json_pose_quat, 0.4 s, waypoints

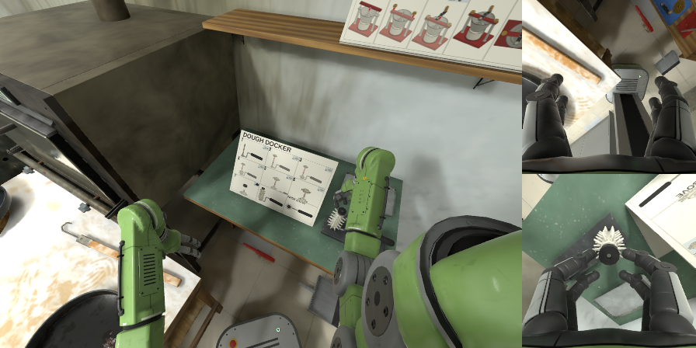R 407 -422 149, -1 0 -100, 98 21 -1, 37, tips 19 -26 147, 18 27 147, -18 23 146, -18 -23 146. L 394 201 129, 0 0 -100, 0 -100 0, 126, tips 18 74 147, 18 -74 147, -18 -74 147, -18 74 147. Base. Camera 107 -19 813, 62 -15 -77, -24 -97 0
{"right": {"position": [0.407, -0.422, 0.149], "rotation": [0.003, -0.627, -0.779, 0.001], "gripper": 0.037, "thumb": [0.019, -0.026, 0.147], "index": [0.018, 0.027, 0.147], "middle": [-0.018, 0.023, 0.146], "ring": [-0.018, -0.023, 0.146]}, "left": {"position": [0.394, 0.201, 0.129], "rotation": [0.000, -1.000, 0.000, 0.001], "gripper": 0.126, "thumb": [0.018, 0.074, 0.147], "index": [0.018, -0.074, 0.147], "middle": [-0.018, -0.074, 0.147], "ring": [-0.018, 0.074, 0.147]}, "base": [0.000, 0.000, 0.000]}

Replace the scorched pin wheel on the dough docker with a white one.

{"right": {"position": [0.420, -0.412, 0.149], "rotation": [-0.001, -0.211, -0.978, 0.004], "middle": [-0.018, 0.025, 0.146], "ring": [-0.018, -0.026, 0.146]}, "left": {"rotation": [0.000, -1.000, 0.000, 0.000]}}
